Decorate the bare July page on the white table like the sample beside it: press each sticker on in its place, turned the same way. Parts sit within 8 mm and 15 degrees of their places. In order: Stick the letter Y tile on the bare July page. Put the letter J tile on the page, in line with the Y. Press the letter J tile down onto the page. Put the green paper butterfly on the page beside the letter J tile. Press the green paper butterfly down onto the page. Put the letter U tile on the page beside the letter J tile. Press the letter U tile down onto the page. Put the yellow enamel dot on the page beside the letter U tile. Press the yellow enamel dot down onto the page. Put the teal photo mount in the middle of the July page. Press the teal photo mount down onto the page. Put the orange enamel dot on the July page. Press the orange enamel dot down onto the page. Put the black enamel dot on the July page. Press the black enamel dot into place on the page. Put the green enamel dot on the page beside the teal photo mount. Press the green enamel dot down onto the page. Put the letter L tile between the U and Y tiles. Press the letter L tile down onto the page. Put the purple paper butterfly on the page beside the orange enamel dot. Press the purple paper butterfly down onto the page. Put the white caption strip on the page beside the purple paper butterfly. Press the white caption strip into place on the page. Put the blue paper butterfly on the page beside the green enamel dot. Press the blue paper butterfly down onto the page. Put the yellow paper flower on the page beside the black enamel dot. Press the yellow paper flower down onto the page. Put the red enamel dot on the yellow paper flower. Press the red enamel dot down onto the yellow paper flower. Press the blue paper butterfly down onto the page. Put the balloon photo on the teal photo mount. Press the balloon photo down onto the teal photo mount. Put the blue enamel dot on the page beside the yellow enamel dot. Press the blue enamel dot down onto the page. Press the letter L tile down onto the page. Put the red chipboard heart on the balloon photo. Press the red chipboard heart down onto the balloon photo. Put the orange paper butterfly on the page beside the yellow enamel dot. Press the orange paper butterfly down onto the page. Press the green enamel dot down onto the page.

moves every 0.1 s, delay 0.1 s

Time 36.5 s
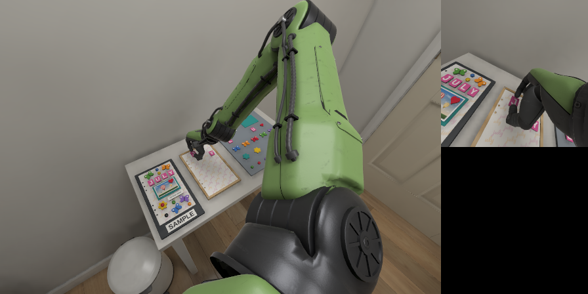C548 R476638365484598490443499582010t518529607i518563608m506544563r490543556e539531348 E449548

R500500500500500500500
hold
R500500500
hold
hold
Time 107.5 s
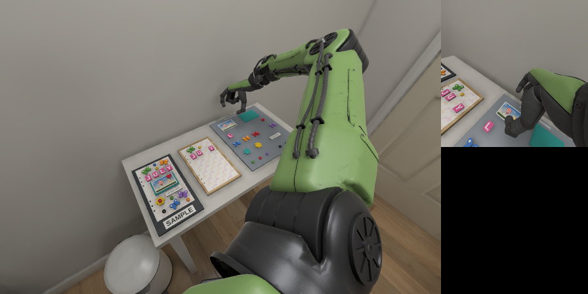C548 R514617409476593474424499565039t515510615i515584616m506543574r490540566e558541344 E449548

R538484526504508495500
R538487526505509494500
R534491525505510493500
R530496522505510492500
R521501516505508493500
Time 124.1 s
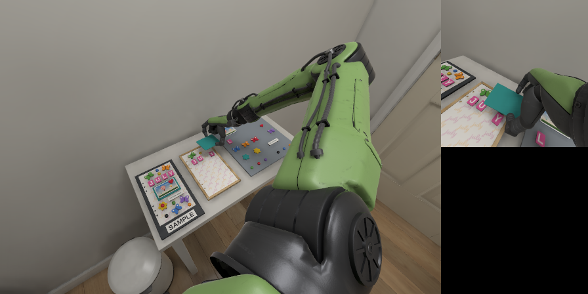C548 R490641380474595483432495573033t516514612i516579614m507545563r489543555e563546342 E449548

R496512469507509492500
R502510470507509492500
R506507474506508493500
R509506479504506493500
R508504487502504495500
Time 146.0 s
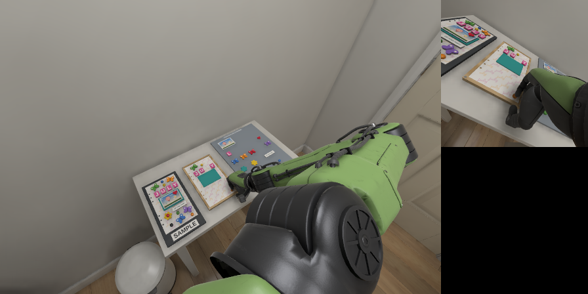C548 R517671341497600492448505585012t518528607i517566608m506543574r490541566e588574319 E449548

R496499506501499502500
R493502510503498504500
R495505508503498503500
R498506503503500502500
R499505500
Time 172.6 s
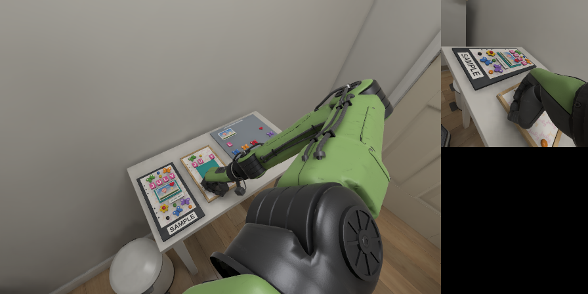C548 R495657334490599488410496543002t518534606i519557608m507544574r490540566e576561333 E449548

Rt501505498m500500497
R500499500501500499500t500505498m500500497r500500497
R499496499503502495500t500503499i501496499m500500497r500500497
R499492499505503492500t500502499i501497499m500500497
R499495502503501495500m500500497r500501497
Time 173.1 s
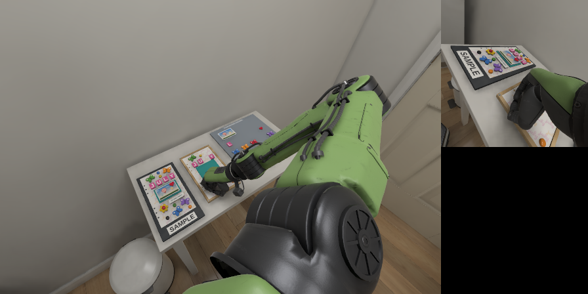C548 R495656334495599491411499545001t518534606i519557608m507544569r490540561e574559335 E449548

R499500504499499500500m500500497
R499502503497499502500r500501499
R500502501498499502500i500498499m499500500
R499501500499499502500t500501500i500499500m500500501
Rt500499500i500501500
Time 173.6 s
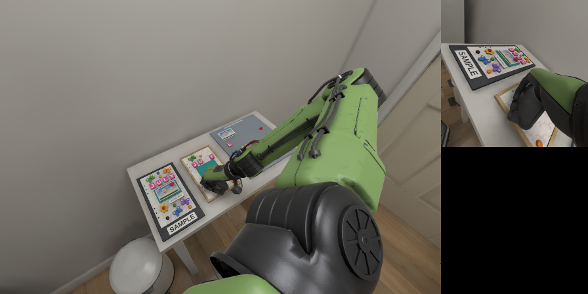C548 R495656335495599490410500544001t518534606i519557608m506544566r490541559e572557337 E449548

R500500500t500497501i500502500
Rt500496501i500504500
Rt500499500i499505500m500500503r500499503
Rm500499505r500499505
Rm500500505r500499505
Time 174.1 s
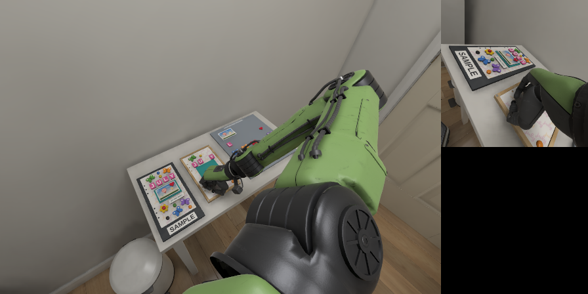C548 R495656335494599490410499544006t518532607i518561608m507544569r490541561e573557336 E449548

Rm500500504r500500504
R500498499502501498500
R500496499504503496500t499496501i499503500
R501496498503506496500
R503497496502509498500t500497500
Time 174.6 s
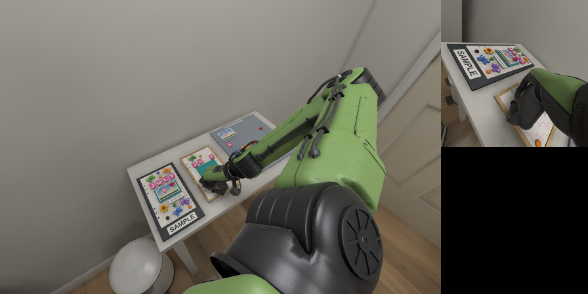C548 R495655335498600493412502548010t517529607i517565608m507544574r490540566e571556338 E449548

R504498495501511499500
R505499496500512500500
R507499495499513500500
R508499494499513500500
R506500495499508500500
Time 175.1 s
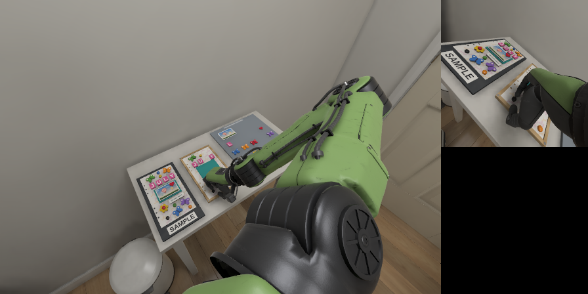C548 R499654332497600494426502567011t517528606i517566608m507544574r490540566e577561333 E449548

R502501498
R500501500
hold
hold
hold
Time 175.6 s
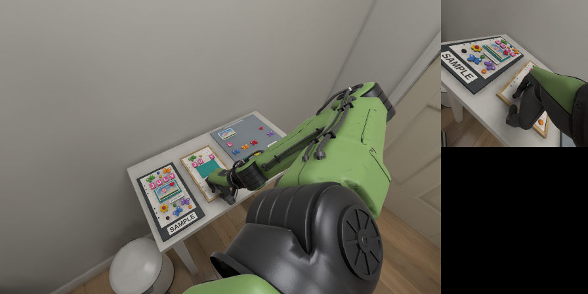C548 R499654332497600493427502568011t517528606i517566608m507544574r490540566e577562333 E449548

R500502500500499501500
R499503500500499502500
R499504500501499503500
R500504500
R500503499501499501500i500501500
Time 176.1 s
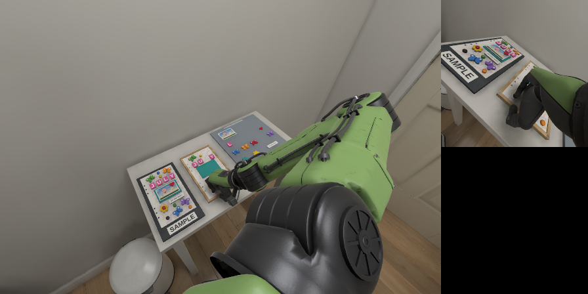C548 R499655332494600494426500567011t517528606i517565607m507544574r490540566e580565329 E449548

hold
R500501500500500500500
hold
hold
R501499500499501499500
R501497500499501498500i500502502
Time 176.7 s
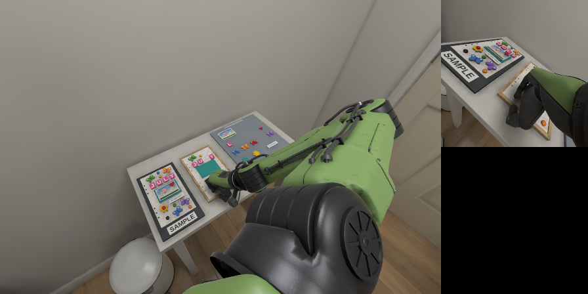C548 R499656332493600494426499567011t518528606i518565607m507544574r490540566e582567328 E449548

R500498500499500498500
hold
R500501500500500501500i500499499
R501503500501500502500
hold
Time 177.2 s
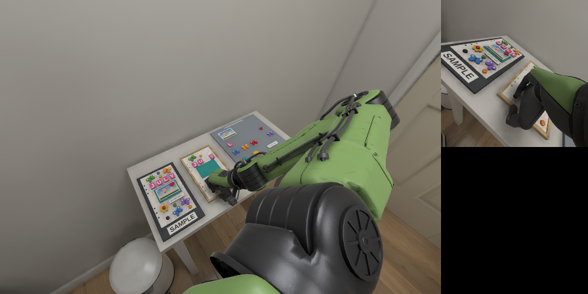C548 R499655332494600493426500567012t518528606i518566608m507544574r490540566e582567328 E449548

hold
R500499500500500499500i499500501
R500497500499500498500
hold
hold
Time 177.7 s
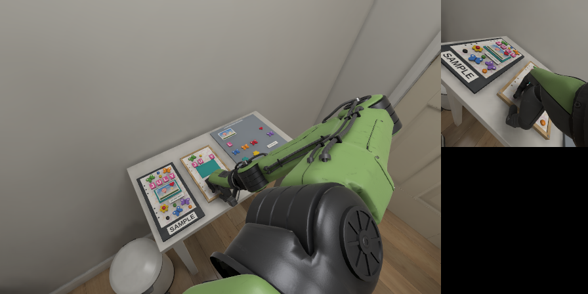C548 R499655332495600493426501567012t518528606i517566608m507544574r490540566e580564330 E449548

R500502500501500501500
R501503500501500502500
hold
hold
R500500500500500499500i500501501
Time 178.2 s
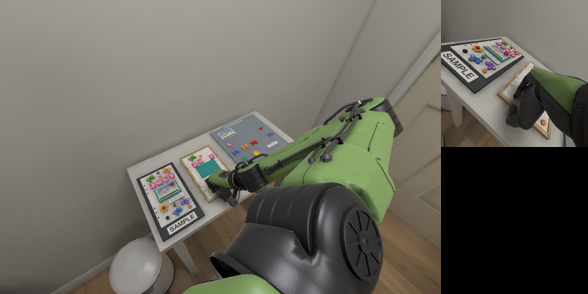C548 R499656332493600494426499567012t518528606i517566607m507544574r490540566e582567327 E449548

R500498500499500498500
R500498500
hold
R500501500500500501500
R501503499501500502500
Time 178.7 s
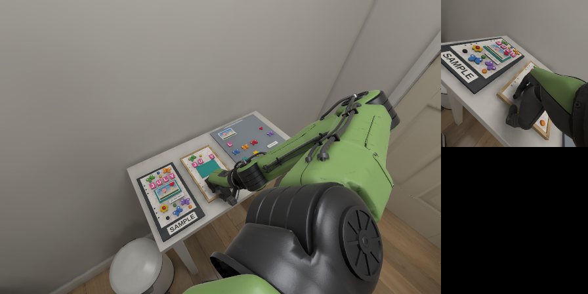C548 R499655332495600493426501567012t518528606i517566608m507544574r490540566e580565330 E449548

hold
hold
R500499501499500498500
R500496501499500497500i500500501
R500496500499501497500
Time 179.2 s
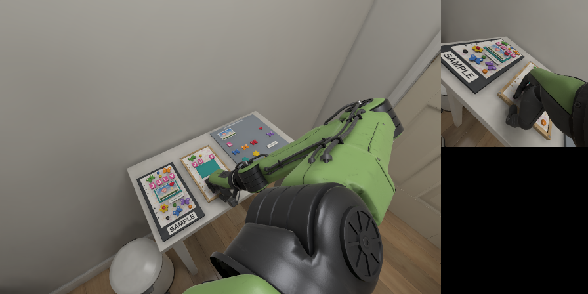C548 R499655332494600494426500567012t518528606i518566608m507544574r490540566e579564330 E449548

R499498500500500499500
R495500505499497502500
R492501509498494504500
R493504507499494505500
R497506502500496505500
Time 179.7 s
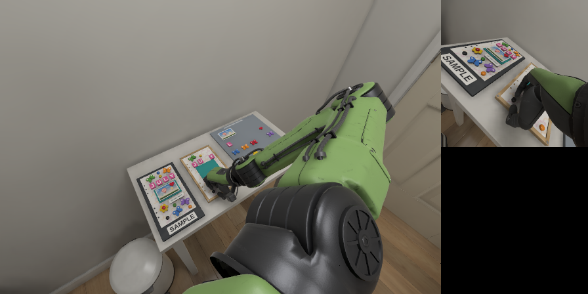C548 R496655334493599491423500563012t518528606i518566608m507544574r490540566e578563332 E449548

R501505499501499504500
R501503499502501502500
R501502499
R501501499
R501501499500500499500t500499501
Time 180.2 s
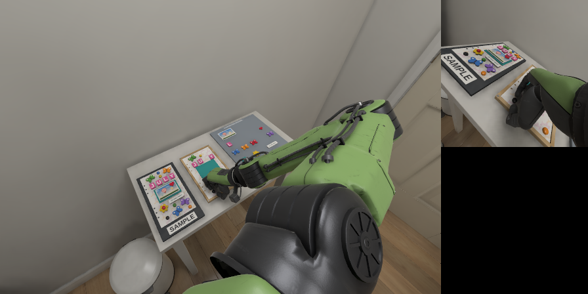C548 R496657334488599493422495562011t517529606i518566608m507544574r490540566e582568327 E449548

Rt500498501
hold
hold
Rt500497502
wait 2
R501501499
R502501499500501499500t500497502
hold
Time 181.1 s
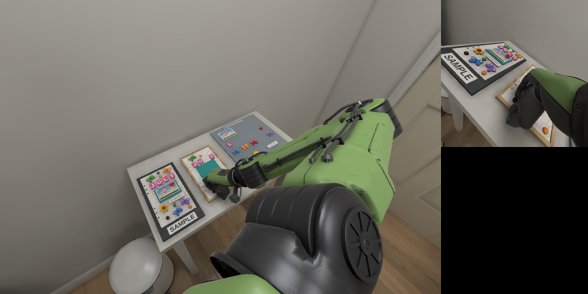C548 R497657334489599493422496562011t517529606i518566608m507544574r490540566e582568327 E449548

hold
Rt500497502
hold
hold
Rt500496502
hold
R501501499
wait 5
Rt500498501
hold
hold
R501501499499500499500
hold
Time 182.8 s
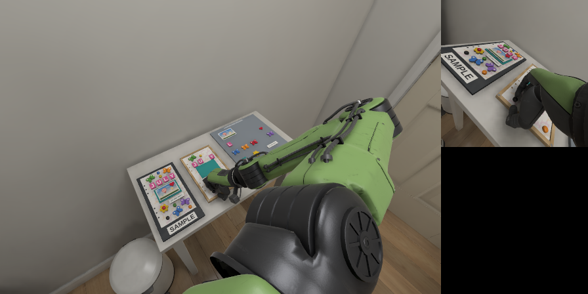C548 R497656333490599493422497563012t517528606i518566608m507544574r490540566e581567328 E449548

hold
hold
R501500499
R501500499500501500500t500499501
hold
Rt500499500
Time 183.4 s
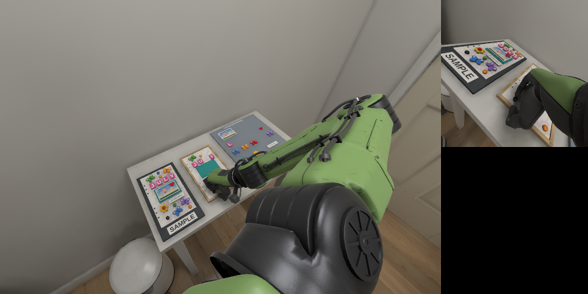C548 R497656333491599492423498563013t517527607i518566608m507544574r490540566e581566328 E449548

Rt500499500
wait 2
R500500501t501500500
R499500501t500500499
R499497501500500499500
R499493499500502496500t500501500
R504493494501506495500
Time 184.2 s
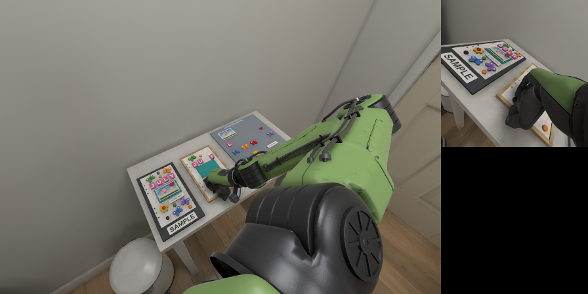C548 R497656333491599492423498564013t517527606i518566608m507544574r490540566e580565329 E449548

R508495491501508495500
R508498493501505497500
hold
hold
hold
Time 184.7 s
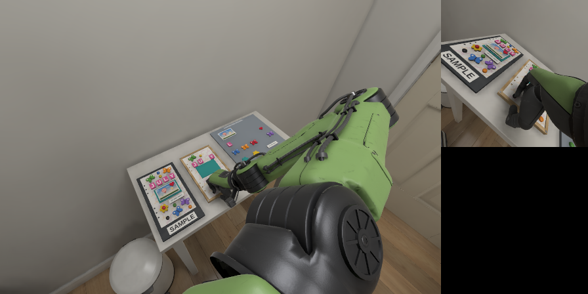C548 R500654331497600494429502570012t518528606i518566608m507544574r490540566e579564331 E449548

hold
R496500502501492499500t500504500i500496499
R492500505501484499500t500502500i500497499
R489501508501481499500t500502500
R490501507501482500500i500499500
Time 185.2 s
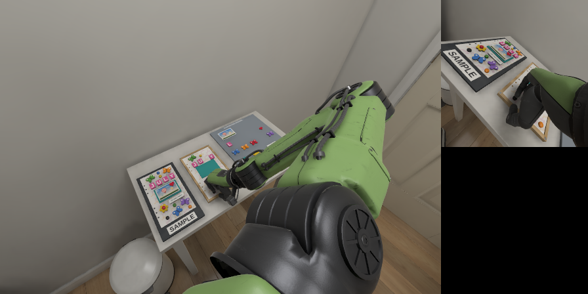C548 R498654332498600494421502561009t518530606i518564608m507544574r490540566e575560334 E449548

R494504504498487504500t500503499i501496499m500500498r500500498
R499507502494493507500t500499500i500499500m500500501r501500500
R501507501495497506500t500502499i500497499m499500500r500500499
R501504500498499504500t500500501i500502501m499500502r500500501
R499502500499500502500m500500501
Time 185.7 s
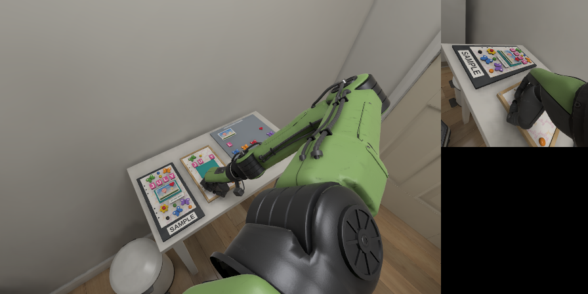C548 R495657334492599489410498543005t518532605i518561607m506544573r490540565e575560334 E449548

hold
Rt500498501
Rt500503501i500496500
Rt500504501i500495500
Ri500495500
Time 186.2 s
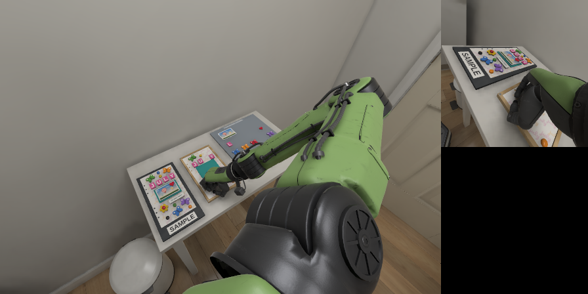C548 R495657334491599488410497543005t517533605i518562608m506544574r490540566e575560334 E449548

Ri500495500
Rt500498500i500499499
R501501500t501500499i501497498m500500498r500500499
Rt501503498i501495497m500500497r500500497
Rt501504498i501494497m500500497
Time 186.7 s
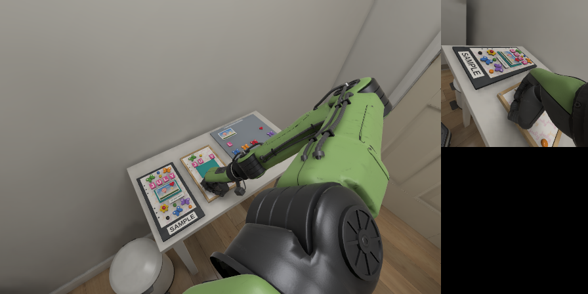C548 R495657334491599488410497543001t518535605i519558608m507544573r490540565e576560334 E449548

R501499499t500505498i501493497m500500497r500500497
R500496499503502496500m500500497r500500497
R499492500506503492500i501494498m500500497
R498495502503501495500t500503499i501497499m500500497r500501497
R497499504499499501500m500500497
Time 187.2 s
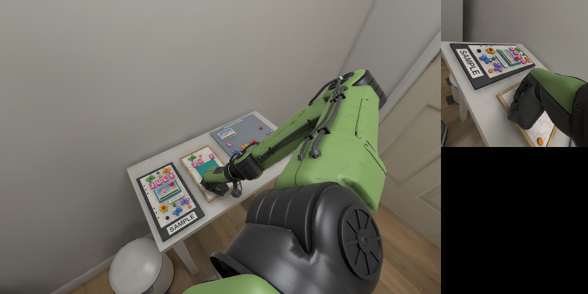C548 R495655334498600493411501545001t518535606i518557608m507544568r490541560e572557337 E449548

R499502504497499503500
R501502502497499503500t500502499i500498499
Rt500501500i500499500m500500501
Rt500499500i500501500r500500501
Rt500497501i500502500
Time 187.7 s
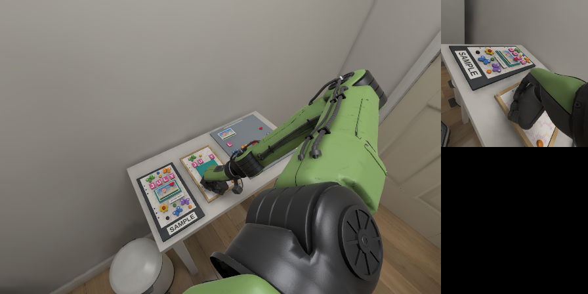C548 R495656335494599489410500544001t518535606i519557609m507544567r490541559e573557337 E449548

Rt500496501i500504500
Rt500498500i499504500m500500503r500499502
Rm500500505r500499504
Rm500500505r500499505
Ri500500499m500500504
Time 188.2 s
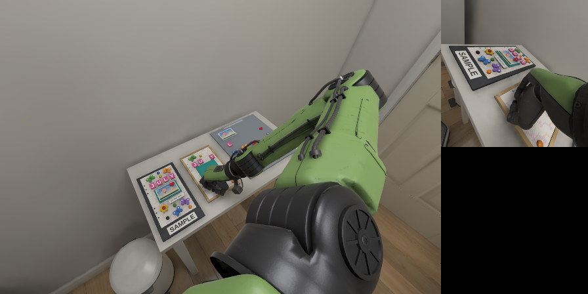C548 R495656335494599489410500544006t517532606i518562608m507544572r490540563e572557337 E449548

R499498500502501498500r500500502
R500496499504503496500t500496500i499504499r500500501
R501496497503506497500i499504500r500500501
R503497496502509498500
R505498496501510499500
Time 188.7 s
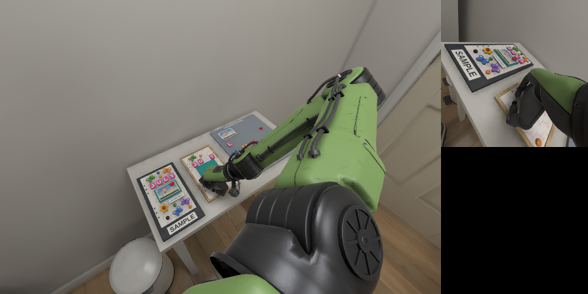C548 R495654334498600493413501550011t517528606i517565608m507544574r490540566e572556337 E449548

R506499496500511500500
R507499495499513500500
R508499493499514500500
hold
R502501499
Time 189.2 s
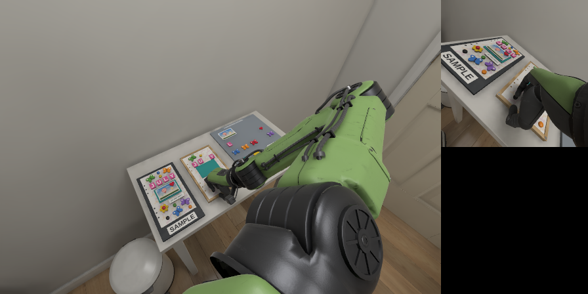C548 R499654332497600493427502568012t518528606i517566608m507544574r490540566e577561333 E449548

hold
hold
hold
hold
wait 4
R500501500500500501500
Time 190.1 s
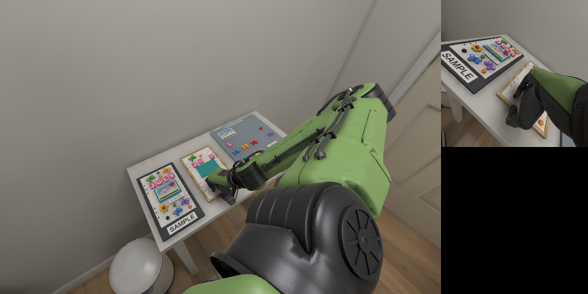C548 R499654332497600494427502568012t518528606i517566608m507544574r490540566e578562332 E449548

R500503501
R501504501500499502500
R500504501500499502500
R500503500500499502500
hold
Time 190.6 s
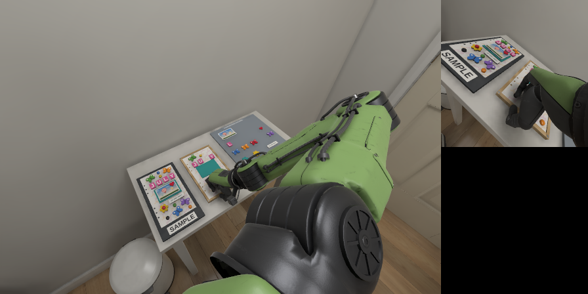C548 R499656332494600493426500567012t518528606i518565607m507544574r490540566e580565329 E449548

hold
Ri500502502
hold
Ri499502503
Ri499502503
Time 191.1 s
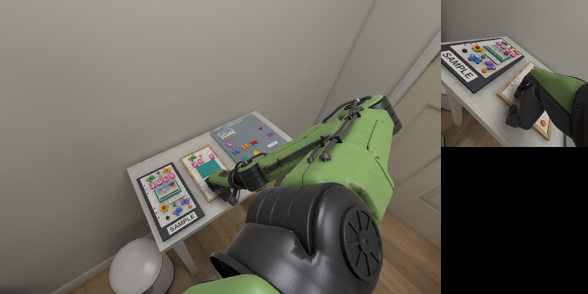C548 R499656332493600494426499567011t518528606i518565606m507544574r490540566e581566328 E449548

hold
R502499500500501498500i499503503
R502498500499501497500i499503504
R501499501i499503503
hold
R501502500500500501500
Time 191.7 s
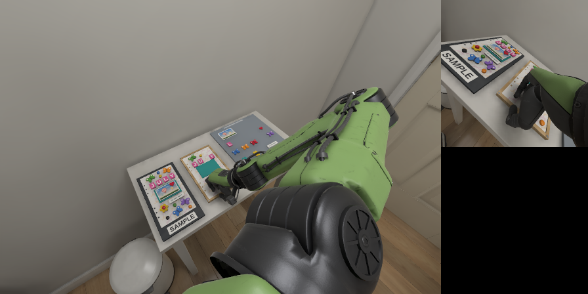C548 R499655332495600493426501568012t518528606i517566609m507544574r490540566e579563331 E449548

R501504500501499502500i500503501
hold
hold
R501500500499500498500
R501498500499501497500
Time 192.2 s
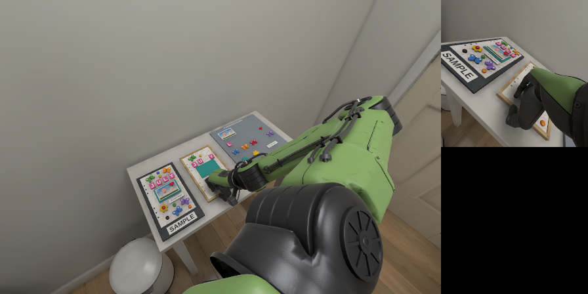C548 R498655332493600494426499567012t518528606i518566607m507544574r490540566e580566329 E449548

Ri499502502
hold
R501502500500499501500i499501500
R501504500500499502500
hold
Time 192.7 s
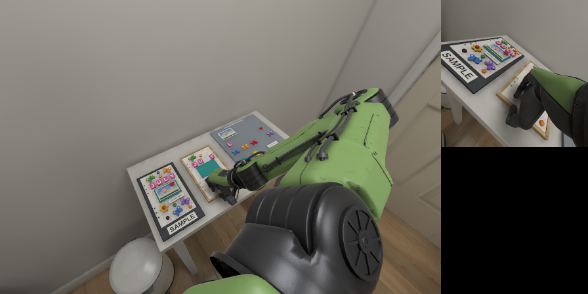C548 R499655332495600494426500567012t518528606i517567608m507544574r490540566e580564330 E449548

hold
R501500500499500499500i500500502
R501498500499501498500
hold
R501500500500500499500
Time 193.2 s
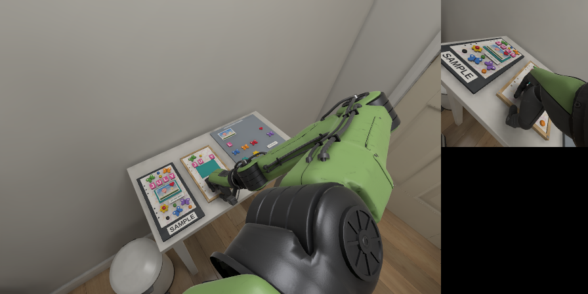C548 R499655332495600493426501568013t517528606i517567609m507544574r490540566e580565330 E449548

R501502500500499500500
R500504500500499501500
Ri500499500
R501502500
R502499500500501499500i499500501
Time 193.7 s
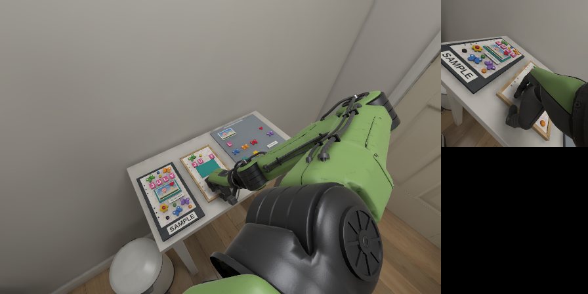C548 R499655332494600493426500567012t517528606i517566607m507544574r490540566e580565330 E449548

R502497500500501497500
R501496500500501497500
R498498500
R494500505499497502500i500500499
R490501509498493505500
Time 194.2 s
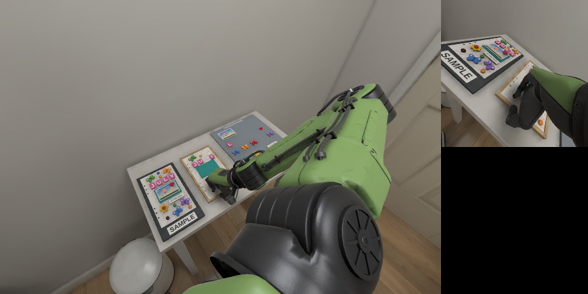C548 R499654332496600493426502568012t517528606i517566608m507544574r490540566e577561333 E449548

R493503507498494505500
R498506502499496505500
R500505500501498504500
R501503499502500502500
R501502498
